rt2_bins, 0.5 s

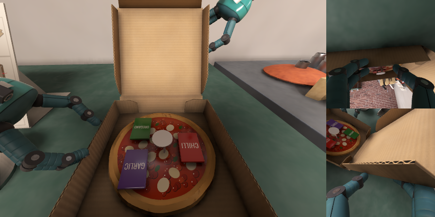R 601 -127 174, -3 62 -78, 85 42 31, 55, tips 0 -37 145, 12 35 146, -12 36 147. L 329 141 64, 12 -68 -73, 99 0 16, 52, tips 0 36 145, 12 -35 146, -12 -32 145. Base. Head -1 38. Camera 194 -1 234, 79 -1 -62, -1 -100 0

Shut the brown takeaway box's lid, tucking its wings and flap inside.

0 78 132 150 116 105 159 144 128 128 128 128 128 128 128 128 128 128 128 128 128 128 128 138 128 128 128 128 128 128 128 125 129 128 128 128 128 128
